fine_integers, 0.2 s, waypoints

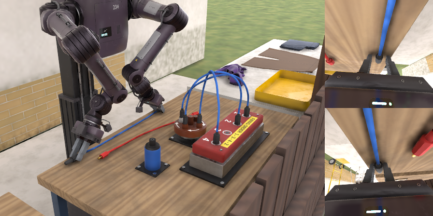R 273 -358 876, 0 -67 -74, 100 0 0, 22. L 275 151 876, 0 63 -77, -100 -1 0, 36. Base. Camera 1112 -1008 1534, -52 74 -42, 82 58 1
27340,-35834,87580,17907,17930,-6900,2248,27465,15079,87570,-18293,18210,6555,3637,0,0,0

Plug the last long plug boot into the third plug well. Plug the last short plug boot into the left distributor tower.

27279,-35859,87664,18017,18022,-6840,37,27416,15016,87598,-18366,18309,6432,37,-29,-15,-1
